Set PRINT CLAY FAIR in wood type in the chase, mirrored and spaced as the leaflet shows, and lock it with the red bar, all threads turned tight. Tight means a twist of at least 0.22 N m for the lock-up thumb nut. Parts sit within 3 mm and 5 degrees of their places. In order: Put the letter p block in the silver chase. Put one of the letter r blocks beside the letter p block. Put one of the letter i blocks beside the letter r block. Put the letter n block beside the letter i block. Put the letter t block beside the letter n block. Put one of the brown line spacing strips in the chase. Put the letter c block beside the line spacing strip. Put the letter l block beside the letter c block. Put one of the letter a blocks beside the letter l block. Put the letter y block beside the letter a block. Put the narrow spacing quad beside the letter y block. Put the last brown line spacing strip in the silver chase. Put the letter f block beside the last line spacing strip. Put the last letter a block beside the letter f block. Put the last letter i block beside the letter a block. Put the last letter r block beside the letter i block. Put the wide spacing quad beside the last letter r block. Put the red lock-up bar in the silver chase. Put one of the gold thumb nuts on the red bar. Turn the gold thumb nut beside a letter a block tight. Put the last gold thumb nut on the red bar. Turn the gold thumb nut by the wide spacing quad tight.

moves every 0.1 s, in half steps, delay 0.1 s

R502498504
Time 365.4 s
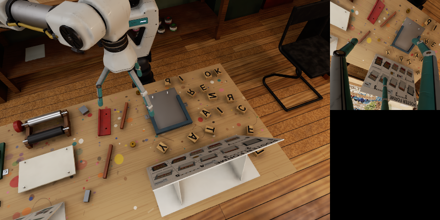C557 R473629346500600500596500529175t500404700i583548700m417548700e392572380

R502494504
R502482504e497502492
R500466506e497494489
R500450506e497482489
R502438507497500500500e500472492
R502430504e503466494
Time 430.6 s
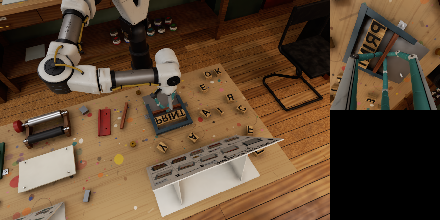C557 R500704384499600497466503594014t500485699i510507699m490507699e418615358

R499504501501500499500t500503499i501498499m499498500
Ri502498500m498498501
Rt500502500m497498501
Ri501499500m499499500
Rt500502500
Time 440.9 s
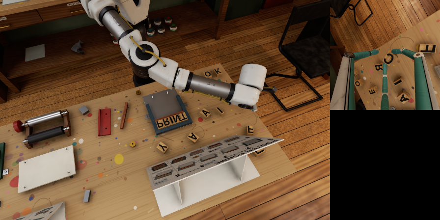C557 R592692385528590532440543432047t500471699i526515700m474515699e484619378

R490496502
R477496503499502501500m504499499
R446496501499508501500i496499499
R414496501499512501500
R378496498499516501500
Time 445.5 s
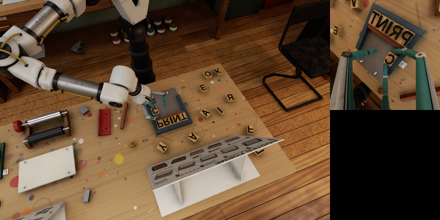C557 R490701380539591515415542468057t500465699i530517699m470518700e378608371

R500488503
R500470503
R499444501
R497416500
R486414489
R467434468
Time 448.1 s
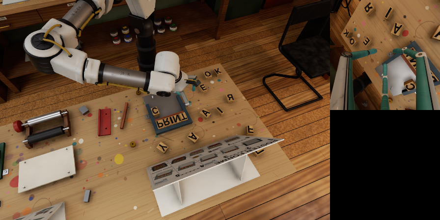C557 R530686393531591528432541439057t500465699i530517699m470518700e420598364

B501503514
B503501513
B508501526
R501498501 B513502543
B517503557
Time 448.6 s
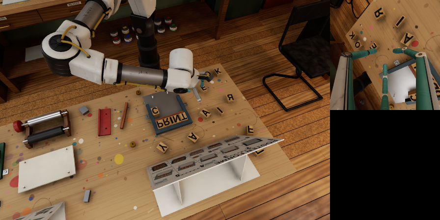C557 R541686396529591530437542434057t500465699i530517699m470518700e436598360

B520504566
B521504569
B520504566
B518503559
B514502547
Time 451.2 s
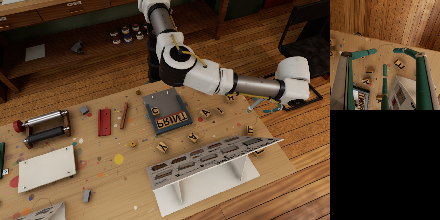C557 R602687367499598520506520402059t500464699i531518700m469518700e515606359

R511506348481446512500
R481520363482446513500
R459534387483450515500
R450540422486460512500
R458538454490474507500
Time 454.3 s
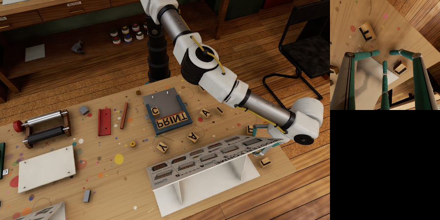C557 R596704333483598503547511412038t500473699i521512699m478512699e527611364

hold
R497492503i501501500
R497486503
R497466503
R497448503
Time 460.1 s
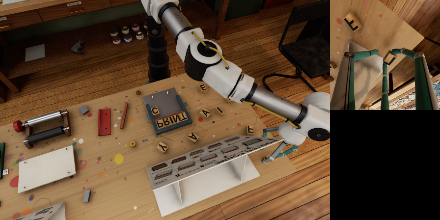C557 R601694324486599491536497407047t500471699i526515699m474515700e529607364

R535494597500540494500i495499499
R523496627500556494500
R485496638501566493500i494499500m505499499
R440496630503570494500
R398496610503568494500
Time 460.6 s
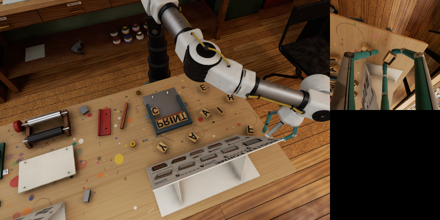C557 R603694345487599495501495400046t500471699i526514700m474515700e524607362

R372496591503564497500
R358496575504558498500
R350496562506554500500m506499499
R344496554504550501500i494500498
R341496548504548501500
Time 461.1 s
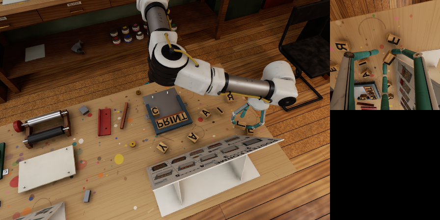C557 R576694361489599501461497408046t500471699i526514700m474515700e497600355

R340496544504546501500
R340496541504544501500e363438505
R340496538504542501500m507499498e366436516
R341496540504542501500e371438526
R341498540504542504500e372434533
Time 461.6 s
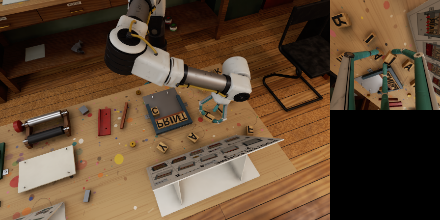C557 R544694370490599506435498424046t500471699i526515699m474514699e469587357

R341496540504544504500i493499499
R344496542504546504500
R344498545504546504500e381434561
R353502548503546506500e394440562
R366506549503544506500e408450562
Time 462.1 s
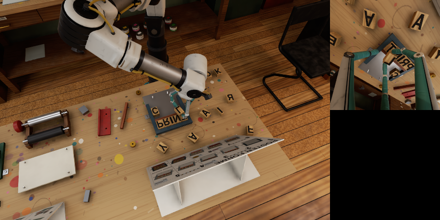C557 R513694378491599512414498448046t500471699i526515700m474514699e445573368

R392508544502538504500e431462553
R426508535503528503500m507500499
R458506521i492498498
R482504510501508501500
hold
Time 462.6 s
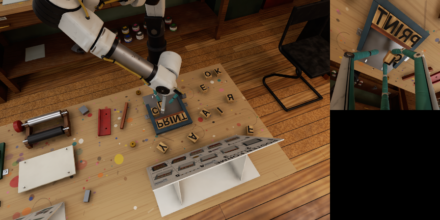C557 R497696385491599515406497465046t500471699i526515699m474515699e435567375

Ri492498499m507499499
hold
hold
Ri492499499
hold
hold
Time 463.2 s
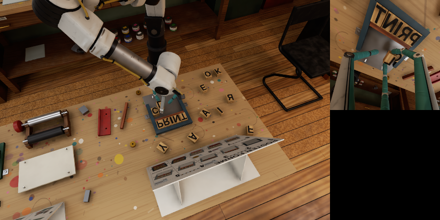C557 R497696385491599515406497466046t500471699i526515700m474515700e435567375

hold
Ri492499498
R504500501m508498499
hold
hold
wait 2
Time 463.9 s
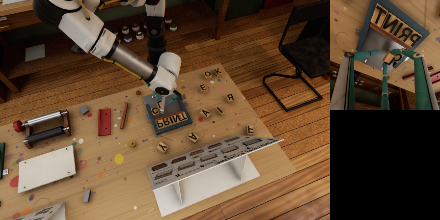C557 R497697384491599515406497466046t500471699i526514700m474515700e436567375

R503500503501500501500
R504504501501502501500
R503512500503504500500m509499498
R503520500503504500500
R500526500
R499530501
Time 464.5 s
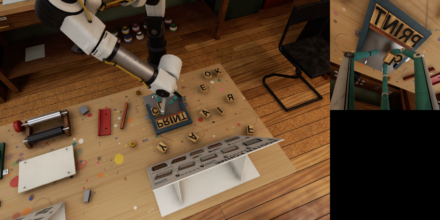C557 R498700384491598517406497467046t500471699i526515700m474515700e437569373

R499526501
R497522503
R497514500i491500498
R499508501t500497500i494501498m506500498
R503502503t500494500i497503498m503502498
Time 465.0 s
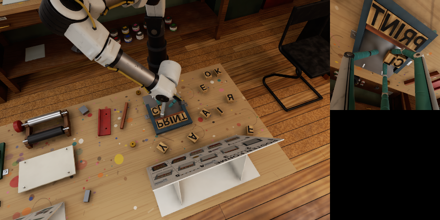C557 R497704384491598517406497467046t500471699i526515699m474515700e439570371

R507500504i498503499m503502499
Ri499503499m502502499
R504498504i500502500m502501500
Rm501501499
R502498504i501500501m500501500
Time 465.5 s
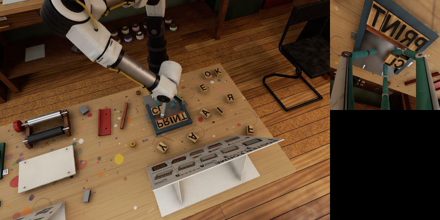C557 R498704384491598517406497467054t500465699i527519698m473518699e440571371

Ri501500501
Ri502500501m499500501
Ri502499501m499499501
Ri503499501m498499500
Rm498499500
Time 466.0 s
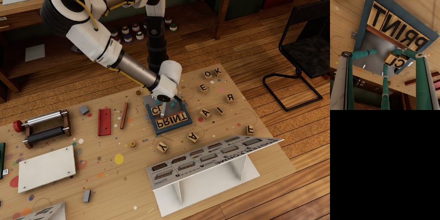C557 R498704385491598516406497467055t500465699i528519699m470518699e440571371

Ri504499501
R501500501
Ri505498501
hold
Ri506498501
hold
R501486501
R501464501i506499501e481492515
R503432503e465478528
R507400507i498501500e457468539
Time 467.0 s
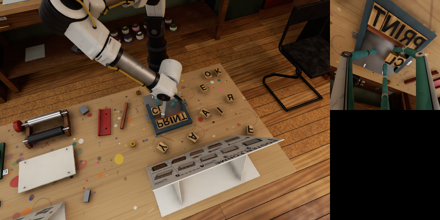C557 R498700384491598516406497467059t500465699i534516700m470517699e437569373

R522402518e474472528
R545426531i497501499e504490501
R578460549e549518463
R609484565e587542434
R625496572e612558422
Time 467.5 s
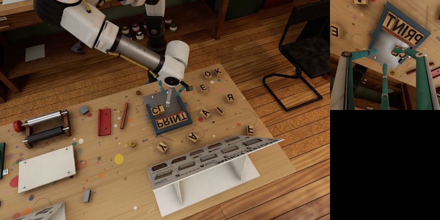C557 R509686391491598516406497467057t500465699i531517699m470517699e440567372

R627500576e621568425
R605500566
R576500550
R545500531
hold
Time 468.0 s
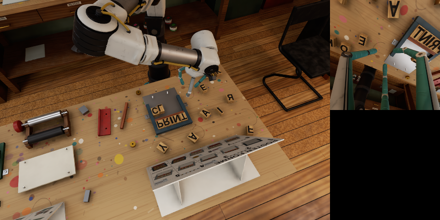C557 R529687402491598517406497467057t500465699i531517699m470517699e460579360

hold
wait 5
R497498503
hold
hold
hold
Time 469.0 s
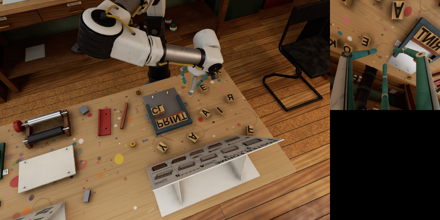C557 R529687403491598517406497467057t500465699i531517699m470517699e461579360

hold
B497498495
B488495482
B476491465
B466487450
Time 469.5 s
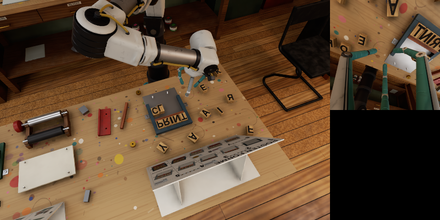C557 R520687399491598517404496472057t500465699i531517699m470517699e448579360

B458484439
B454483433
B453483432
R500496506 B457485437
B464488448
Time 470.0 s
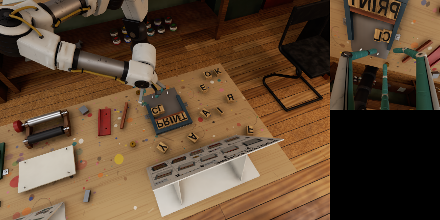C557 R470687387496598519400497495057t500465699i531517699m470517699e393579366

B475491463
B487495481
hold
hold
hold
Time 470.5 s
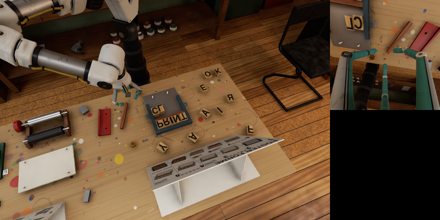C557 R456687388498598519400497502057t500465699i531517699m470517699e377579371

hold
hold
hold
hold
hold
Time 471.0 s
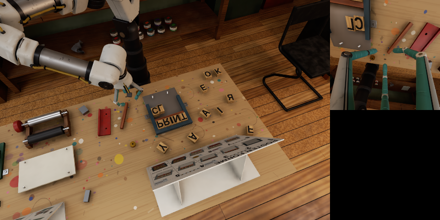C557 R456687387497598519400497502057t500465699i531517699m470517699e377579371

hold
R514496500501510501500t500499500i500501500m499501500
R532492495503524503500
R568486487504548507500
R601482480503570511500
R630480477502590518500
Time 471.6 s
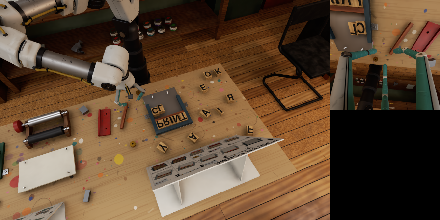C557 R465685385499598521403494523058t500464699i531518699m469518699e383583366

R645482475499604521500
R652484476494610524500
R655486479487612526500
R655488482480614527500
R654492486471612528500e676572468
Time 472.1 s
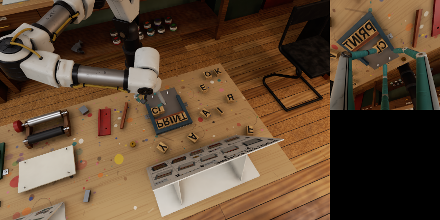C557 R495683379497598518447483583058t500464699i531518699m469518699e410600354

R647496490464610526500
R640498495458604524500
R632500498452600521500
R626502501448594517500
R620510504444588513500
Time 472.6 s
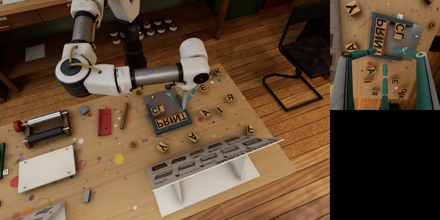C557 R520683376486599499512502599059t500464699i531518699m469518699e449611353

R613520508442580509500e670510551
R599536509445568506500e651502555
R584550508451556503500e626506556
R557550507463538501500
R534544505476524499500
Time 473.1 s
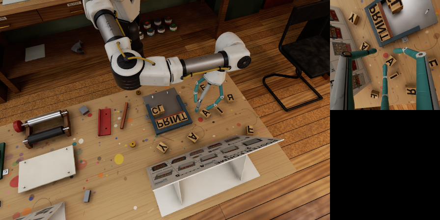C557 R541689375473593474556537574059t500464699i531518699m469518699e479613363

R514526502
R504514501
hold
hold
hold
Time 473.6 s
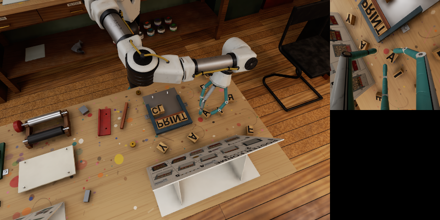C557 R544694374471591469562542566059t500464699i531518699m469518699e483615366

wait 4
R497496503
hold
hold
hold
R499504501
R497512500
R497528500
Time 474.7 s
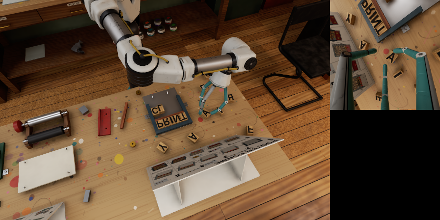C557 R544694374471591469562542566059t500464699i531518699m469518699e482615365

R497538500499498499500
R497540503
R497532503t500502500i498499500m502499500
R499518504t500504499i495497499m505497499
Rt500513497i484490496m516490496
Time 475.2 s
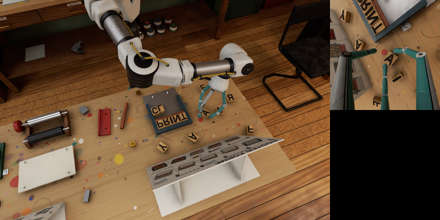C557 R544702374471591469561542567056t500465699i530518699m470518699e482618366

R502502504t500503501i498499501m502499501
Rt500504500i492496499m508496499
R502498504t500510498i482492495m519492495
Rt500499501i499501501m501502501
Rt500494502i500504501m500504501
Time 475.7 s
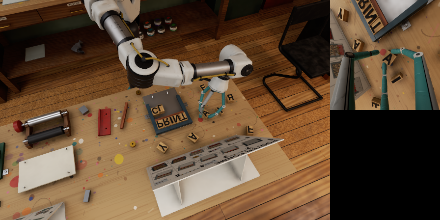C557 R544702374472591469561542567038t500478697i526510699m475511699e483618367

Ri500506501m500506501
R499494501
R499488501i498502500
R499468501
R499448504
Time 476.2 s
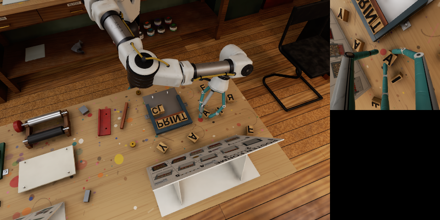C557 R544702374472591469561542567048t500471700i527517700m473517700e482618366

R499440504i498499500m502499499
R499448504
R497464503i497498500
R499478501m502499500
Rm503499500
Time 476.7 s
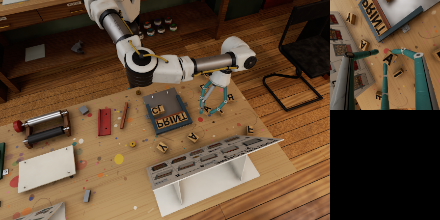C557 R544692374472591469561542567048t500471700i526516700m473516700e482614365

Ri497498499
Rm503498499
Rm503498499
Rm504498499
hold
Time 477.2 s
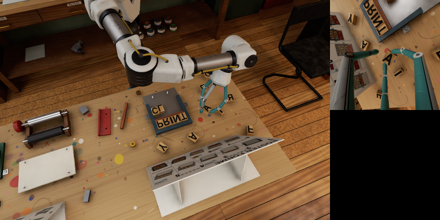C557 R544692374472591469561542567047t500471700i526514700m474515699e482614365

R497496503503498500500
R494496503504492501500
R484496502513476501500i496500499
R469496501521452501500
R455496501533424501500
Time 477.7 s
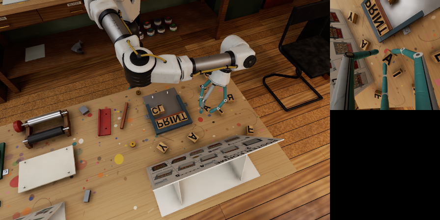C557 R542692374475592471553538576046t500471700i526515700m474514699e478613363

R441498502538400500500m505500500
R435498505540386496500
R432500507537378493500
R432498510532374489500m505499499e355472461
R432498513527370487500
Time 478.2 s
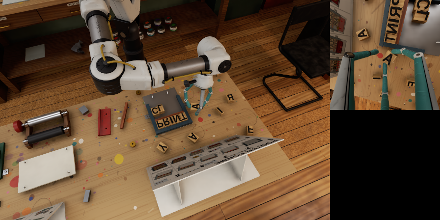C557 R531693376496599484483515597047t500471700i526515700m474515700e453610353

R431496517519370482500i496499499
R430496522514370477500
R428496523506370473500i495499499
R426496523502372469500
R421496525496374466500m505499498
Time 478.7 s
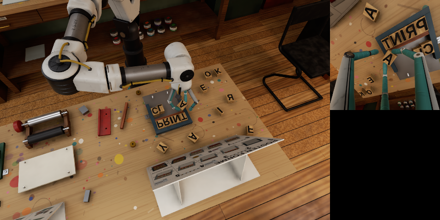C557 R519692380519598500413517547046t500471700i526515700m474515700e423604351

R421498525489376462500
R426500523486388462500
R437504520486408465500
R454506514489434473500
R472508509493462485500i494500498
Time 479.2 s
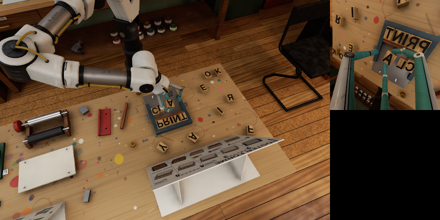C557 R506693385537592513411540477046t500471700i526515700m474515699e398595357

R487504507496480493500
hold
Ri494499499
Rm505500500
Ri494499500
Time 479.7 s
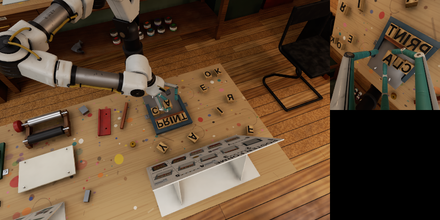C557 R505694386539591515415542469047t500471700i525515699m474515700e396594358

hold
Rm506499499
hold
Ri495499499
Rm506498499
R500498503
R499500501501502499500m507498499
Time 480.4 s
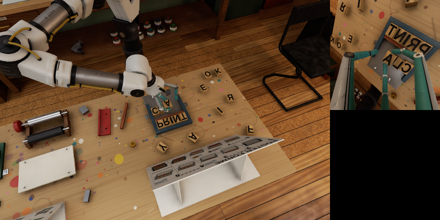C557 R505694386539591515415542469046t500471700i525515700m474515700e396594358

R499504501i495498499
R497512503
R497520503501500499500i494499499
R497526503m506499498
R496528502
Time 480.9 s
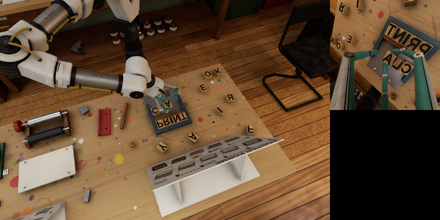C557 R504697385540590516415543470046t500471700i526514700m475514700e396594358

R496526502
R494520503
R497514503m506499499
Rt500497500i496501499m503501499
R502500504t500494500i499503499m500503499
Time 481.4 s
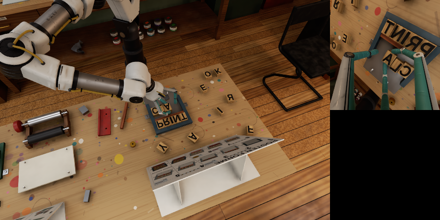C557 R504701385540590516415543470046t500470700i526514700m475515699e397595358

R506496506i500504499m499503499
R506494506i501504500m499502500
Ri502502500m499501500
Ri502501500
Ri503499500m498500501
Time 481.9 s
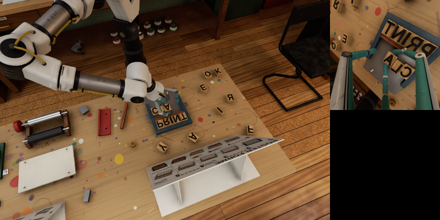C557 R505701385540590516415543470056t500465700i529519699m472518699e398595358

hold
Rm498499501
R499494504
R499484504
R499470501
R499458499
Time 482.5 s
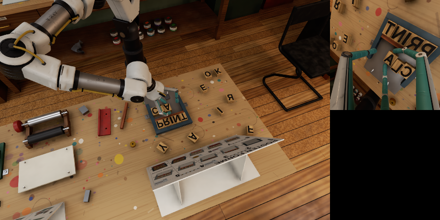C557 R505699385540590516415543470057t500465700i530518699m470517700e397595358

R497456483500494500500t500499500i501501501m499501500
R496466458499484501500
R492480424499472501500i501500500
R490490391499462501500
R485496367499454501500
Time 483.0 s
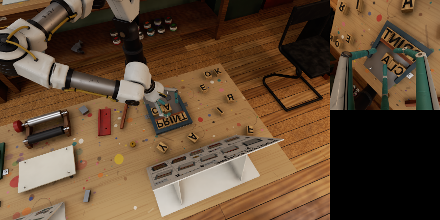C557 R503693375537591520419542459059t500464700i531518699m469518700e395593359

R483496355497450500500
R483498352499448499500
R483496355500448497500
R484498369500454497500
R487498394500462497500
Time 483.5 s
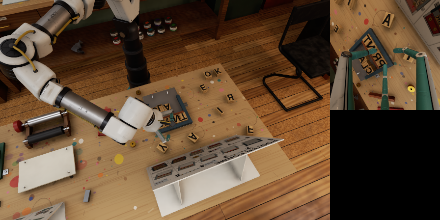C557 R499693346528591532438542434059t500464700i531518699m469518700e401597356

R491498428500474497500
R493498461499484499500
hold
R497498497
hold
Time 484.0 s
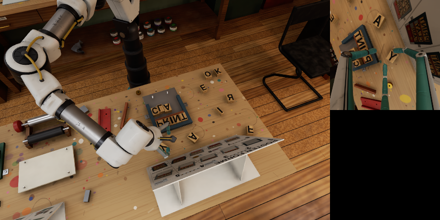C557 R498694336525590535447543427059t500464700i531518699m469518700e406600355

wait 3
R500504506
R500512506
R502528507
R502538504499500499500
R502540504
